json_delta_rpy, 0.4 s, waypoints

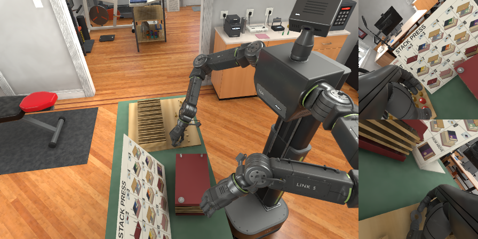R 490 -181 8, 0 0 -100, 91 42 0, 9, tips 14 23 91, 15 54 91, 5 37 55, -8 34 50, -18 34 44. L 541 304 266, 0 0 -100, -99 17 0, 34, tips 12 -16 104, 17 -62 106, 4 -62 105, -11 -63 102, -23 -65 92. Base. Camera 744 572 922, -24 -70 -68, -94 35 -2

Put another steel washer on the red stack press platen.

{"right": {"position": {"x": 0.9, "y": 1.4, "z": 22.7}, "rotation": {"roll": 0.0, "pitch": -0.1, "yaw": 0.5}, "grip": 0.00, "thumb": {"thumb_x": 0.9, "thumb_y": 4.3, "thumb_z": -2.1}, "index": {"index_x": 0.8, "index_y": -5.0, "index_z": -2.1}, "middle": {"middle_x": 0.0, "middle_y": 1.0, "middle_z": -0.8}, "ring": {"ring_x": 0.0, "ring_y": 1.0, "ring_z": -1.7}, "little": {"little_x": 0.3, "little_y": 0.1, "little_z": -0.2}}, "left": {"position": {"x": 0.1, "y": 0.1, "z": -0.1}, "rotation": {"roll": 0.1, "pitch": -0.5, "yaw": 0.0}, "thumb": {"thumb_x": 0.0, "thumb_y": -0.1, "thumb_z": 0.0}, "index": {"index_x": 0.0, "index_y": -0.3, "index_z": 0.0}, "middle": {"middle_x": 0.0, "middle_y": -0.6, "middle_z": -0.1}, "ring": {"ring_x": 0.0, "ring_y": 0.1, "ring_z": 0.0}, "little": {"little_x": 0.0, "little_y": -0.3, "little_z": -0.2}}, "base": {"forward": 0.4, "left": 0.9, "turn_left": 0.0}}
